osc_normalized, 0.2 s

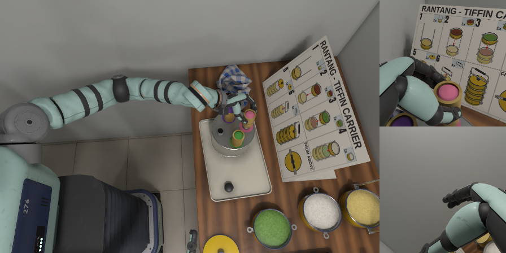R 521 -82 1268, 54 84 10, 84 -55 5, 81, tips 13 -10 103, 18 89 104, 3 90 105. L 680 273 985, 49 -50 -71, -72 -70 0, 32, tips 12 -16 104, 18 -60 105, 3 -61 105. Base. Camera 504 -42 1707, -2 39 -92, 99 -9 -7

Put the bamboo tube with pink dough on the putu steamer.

[0.000, 0.000, 0.000, 0.000, 0.000, 0.000, -1.00, 0.000, 0.000, 0.000, 0.000, 0.000, 0.000, 0.000, 0.000, 0.000, 0.004, -0.007, -0.039, 0.006, 0.002, 0.000, 0.59, 0.000, 0.000, 0.000, 0.000, 0.000, 0.000, 0.000, 0.000, 0.000, 0.000, 0.000, 0.000]
